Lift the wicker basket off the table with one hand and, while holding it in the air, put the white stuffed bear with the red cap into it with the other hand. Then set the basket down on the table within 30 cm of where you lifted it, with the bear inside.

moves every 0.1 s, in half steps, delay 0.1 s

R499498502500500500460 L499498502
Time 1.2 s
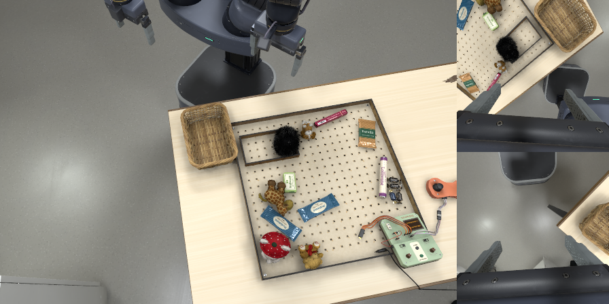C567 R427689425500600500583500444110e413621502 L525676388500600500417500556110e545616464

R502502501501502498460 L499500497
R508506496501504496460 L499504489496498501500
R516512489500508494500 L501512473493494502500
R527520482501512490500 L499520458489492503500
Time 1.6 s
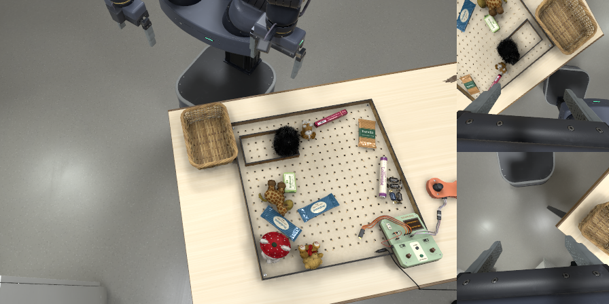C567 R428690424502600501582499442103e413622501 L525677386500600498416501555110e545616463

R539530473503516486465 L500528437484488505500
R547538465504522482500 L499536422481486506500
R553542461505524478500 L499540409479484506500
R559546456506526477500 L499542401475482506500
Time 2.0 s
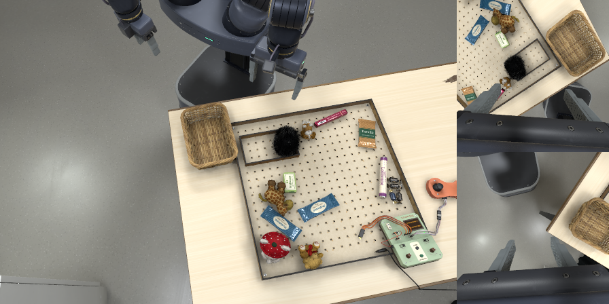C567 R437697417514599502572492431061e414625493 L525684371497599487412503547110e543617456

R559546454504528476500 L501544397475480506500
R559544456504528476500 L501542397474480508500
R557544456503528478500 L500542399474482508500
R559544454503526478500 L500542399475482506500
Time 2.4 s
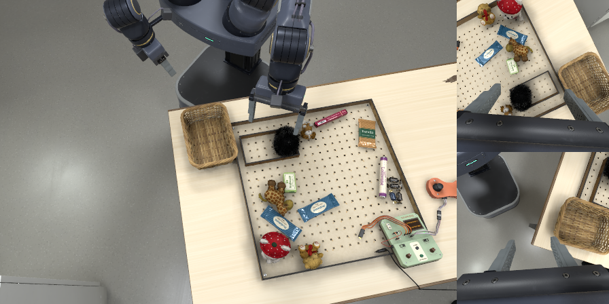C567 R450708407531595502554484418061e415633482 L525694348495595469406505533110e540621444

R557544456506526477500 L500542399475480506500
R555542455506526477500 L501542397472480508500
R547534461503522480500 L500540399473482506500
R539528471501518484500 L500540399475482506500
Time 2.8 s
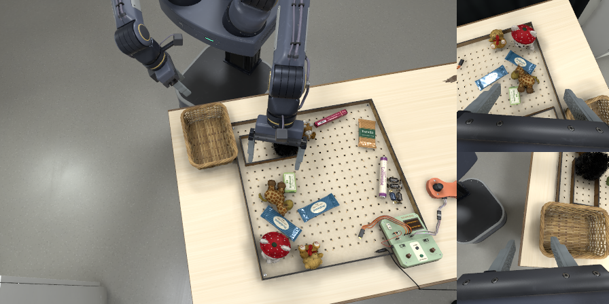C567 R463717396546589499534481408061e417642472 L525704325496587452402505518110e536628430

R528522480502514488500 L500540399475482506500
R517512487500510494500 L504538406475482506500
R508504494499506496500 L502532418477484507500
L501524433482488504500
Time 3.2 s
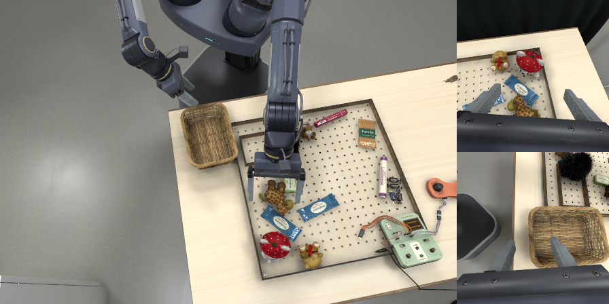C567 R468722392553585495524479405061e418647468 L525714304499578437400502504110e531639416

R499498502 L501516454487490502500
L499510472491494503500
L498502487
L501498496
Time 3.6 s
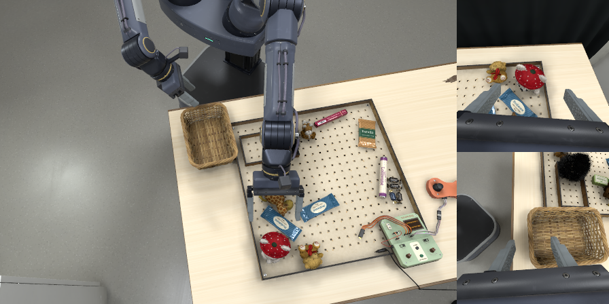C567 R468722392553585494523479405061e418647467 L526717294501572431400500498110e528647409

hold
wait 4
R501498504 L498494506
hold
hold
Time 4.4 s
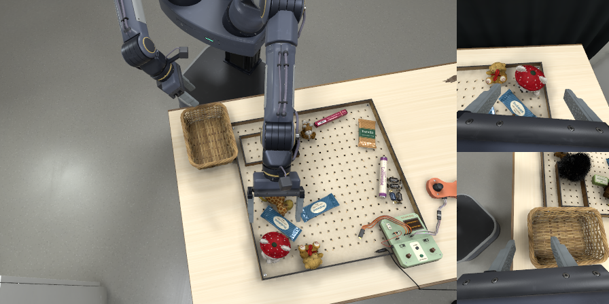C567 R468722392553585495523479405061e418647467 L526717294501572431400500498110e528648409

R499498504
hold
L499498502
R501506503 L501504498
R504516501 L501514490500498500500
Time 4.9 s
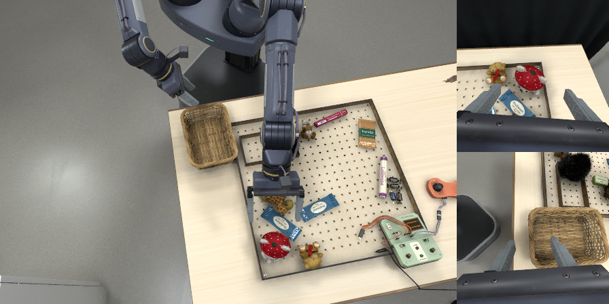C567 R468722392553585494523479405061e418647468 L526717294501572431400500498110e528648409

R508532501 L503528480
R510546501 L503540472
R512552502 L505550466
R514552503 L504550463
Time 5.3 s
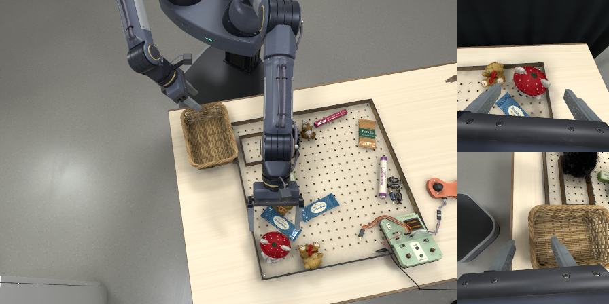C567 R470730392553585495524479405061e419650466 L526725288502572431400500497110e527655404

R514548503 L501546465498500499500
R512542502 L503540467
R512538502 L503534473
R512534502500498500460 L501528477500500500460
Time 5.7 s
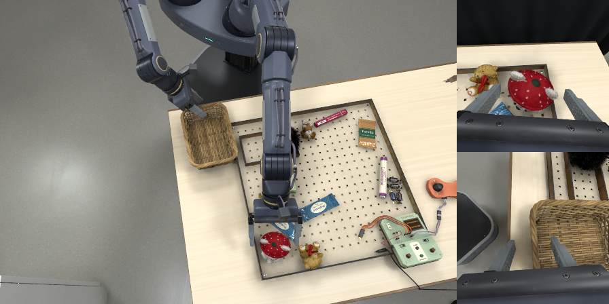C567 R473739392553585494523479405061e420655462 L527734281502572431400500497110e526670398

R508520501500500500460 L499516485498500499460
R504512501500500500460 L500508494498500499460
R501504503 L500500500500500500460
L499498502499500502460
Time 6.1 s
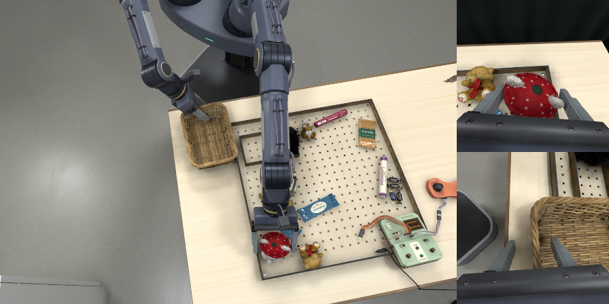C567 R475745391553585495524479405055e421658460 L527739277502572431400500497086e526681395

R499498502500500500460 L499498504499500502461
R499498504500500500466
hold
hold
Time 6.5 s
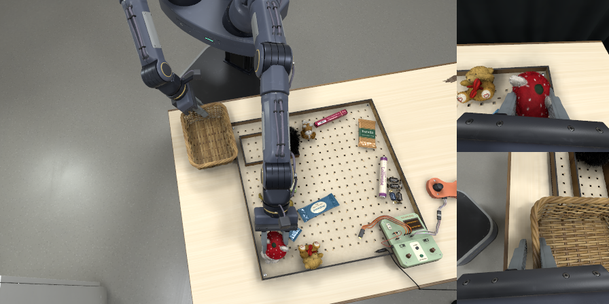C567 R475745391553585495524479405012e421658460 L527739277502572431400500497043e526682395

hold
hold
R501494503 L499490504
R501486503 L499480504
R499474502 L498462506
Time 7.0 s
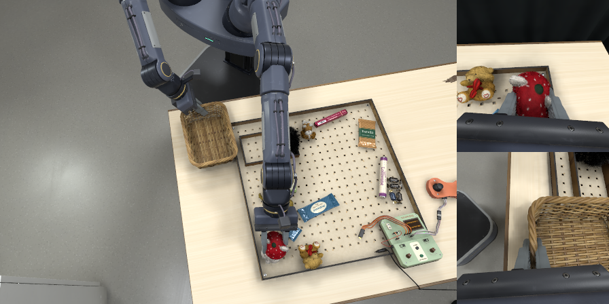C567 R475745391553585495524479405007e421658460 L527739277502572431400500497043e526682395

R497462501498498499500 L497450509501502498500
R494452500496494499500 L491438520501508498500
R490448499498488499500 L485434531503514499500
R484444497498482499500 L475426544506522500500
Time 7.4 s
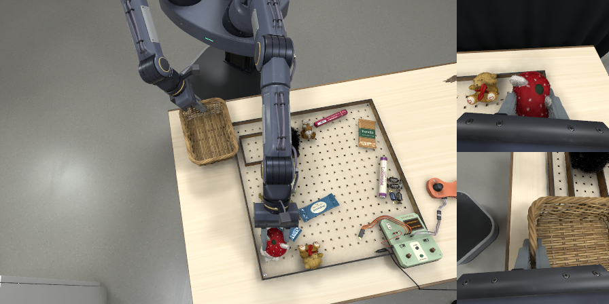C567 R474738391553585496526479406007e421655462 L526730278501572431400500500043e526674397

R482446498498478499500 L467428554509530499500
R480452497498478499500 L467430556509532499500
R482458498500478500500 L470440551506530500500
R486470497500484500500 L477458539506522500500
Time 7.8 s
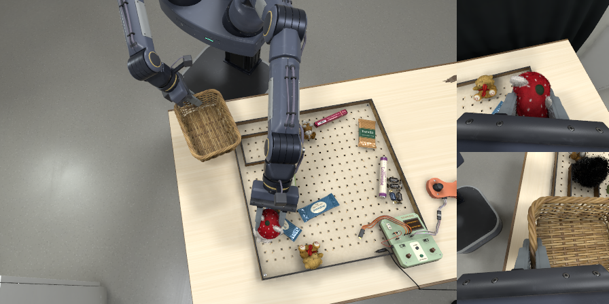C567 R471727390553585504540479411007e421655462 L520715288488576436402501519043e531657404

R492482499498490499500 L487472525504514499500
R496490501 L493486515
hold
hold
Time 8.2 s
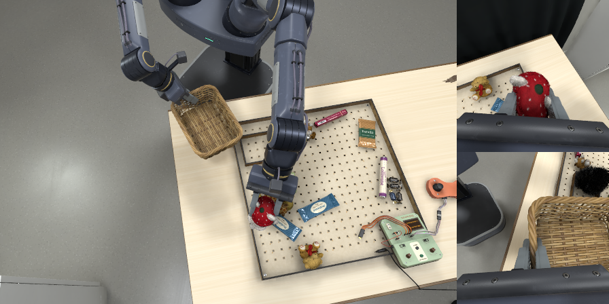C567 R468723390552585509548479415007e422657460 L517708294481578440405500531043e534652407

L499498502
L499498504
L494494511500506500500
L489488522500512500500
L479482537499520502500
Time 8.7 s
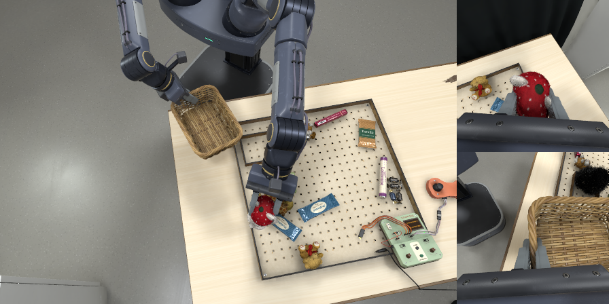C567 R468723390552585509548479415007e422657460 L516708294480578440405500532043e534651407

L468474553497530501500
L460468569497542501500
L451464583497550503500
L449462589497552503500
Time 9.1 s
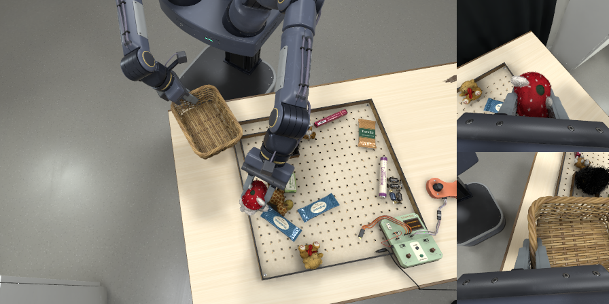C567 R468723390552585509548479415007e422657460 L510704305467577445415500552043e540644414

L449462589499552502500
L449466590499552502500
L448470594499554504500
L448478599499554504500
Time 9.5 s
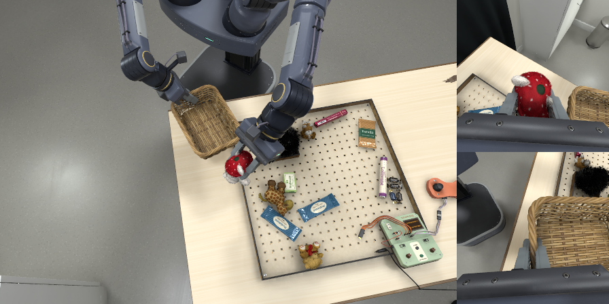C567 R468723390552585509548479415007e422657460 L499696324447575461441500581043e547638422

L448488599499552502500
L447498602499554502500
L446508604501552504500e515502507
L454518594501546504500
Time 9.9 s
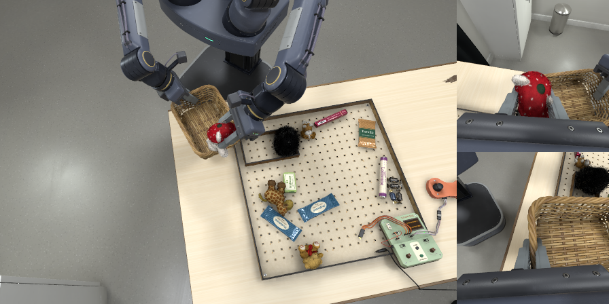C567 R468723390552585509548479415007e422657460 L487694345434574484477501597043e550635427

L462528582501540503500
L472540558501528503500
L480552540500518500500
L491556520500510500500
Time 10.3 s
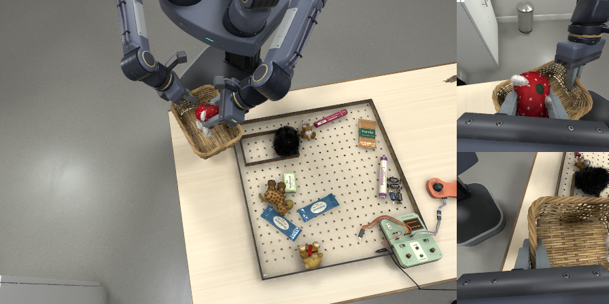C567 R468723390552585509548479415007e422658460 L479700362431572504506500600043e553636428

L497556509
L501550503
L499536502500500500540
L499520502500498500540
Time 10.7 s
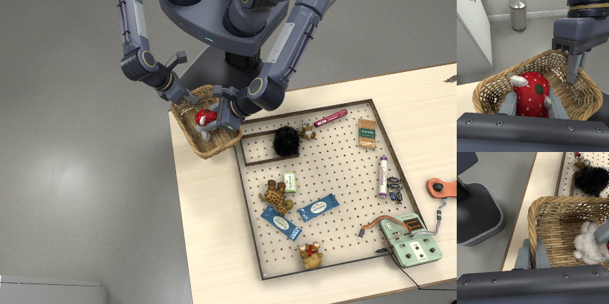C567 R469723390552585509548479415007e422658460 L478712364431572507510500599043e554640424

L501512504500498500540
L501504503500500500540
L499498502500500500540
L499496502498500499526
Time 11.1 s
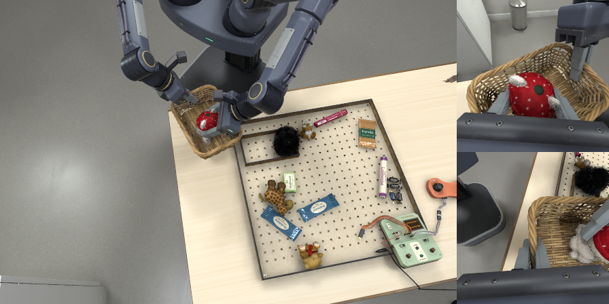C567 R468723390552585509548479415007e422658460 L478716364431572507510500600070e554641422

hold
hold
hold
hold
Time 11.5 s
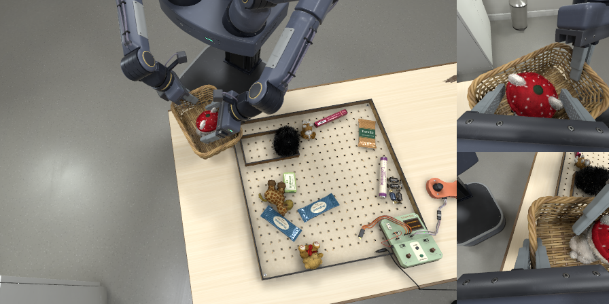C567 R468723390552585509548479415007e422658460 L478716364431572507510500600096e554641423

L506490502
L512480502
L521466501
L532454500
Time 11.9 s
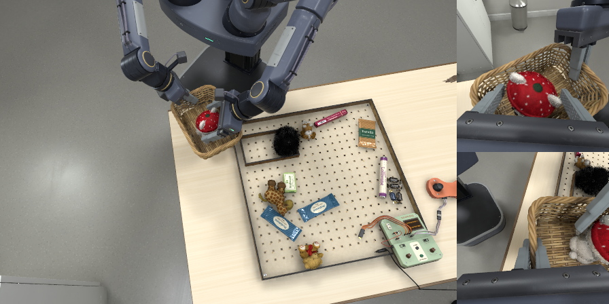C567 R468723390552585509548479415007e422658460 L479714364431572506510501600096e554640424

L540444499501500503500
L547438497501500504500
L558438496502500507500
R499498502 L564438498501500511500
